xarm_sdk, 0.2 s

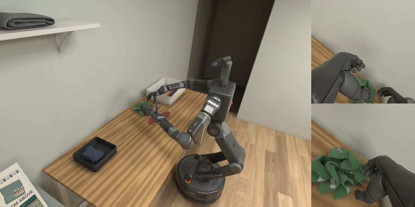R 659 -15 108, 17 -1 -99, 99 0 17, 45, tips 15 17 124, 21 77 126, 4 77 125, -13 78 122, -27 80 109. L 553 239 224, 45 -89 -8, -89 -45 -2, 58, tips 15 -10 124, 21 -83 125, 4 -83 125, -13 -84 122, -28 -86 109. Base. Camera -145 1441 1052, 40 -77 -50, -87 -48 5
right.set_servo_cartesian([659.2, -14.6, 108.2, 170.1, 0.3, 89.7])
right.set_gripper_position(396)
right.move_thumb(14.6, 17.1, 124.3)
right.move_index(20.7, 76.7, 125.7)
right.move_middle(4.0, 77.0, 125.3)
right.move_ring(-12.7, 77.6, 121.6)
right.move_little(-27.2, 79.7, 109.2)
left.set_servo_cartesian([552.7, 239.0, 224.0, -166.5, -85.1, -76.7])
left.set_gripper_position(517)
left.move_thumb(15.0, -10.0, 124.5)
left.move_index(20.9, -83.3, 125.5)
left.move_middle(3.8, -83.5, 125.3)
left.move_ring(-12.9, -84.0, 121.5)
left.move_little(-27.7, -86.4, 109.4)
base.move(0.0, 0.0, 0.0)

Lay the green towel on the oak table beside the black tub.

right.set_servo_cartesian([662.4, -9.2, 103.0, 170.0, 0.2, 89.7])
right.set_gripper_position(399)
right.move_thumb(14.8, 17.6, 124.3)
right.move_index(20.6, 76.0, 125.7)
right.move_ring(-12.6, 77.0, 121.7)
right.move_little(-27.0, 79.7, 109.2)
left.set_servo_cartesian([550.5, 242.8, 224.9, -162.6, -89.7, -79.6])
left.set_gripper_position(527)
left.move_thumb(14.9, -9.2, 124.5)
left.move_index(20.9, -83.7, 125.5)
left.move_middle(3.9, -83.9, 125.3)
left.move_ring(-12.8, -85.2, 121.5)
left.move_little(-27.6, -86.7, 109.4)
base.move(0.0, -0.2, 0.0)
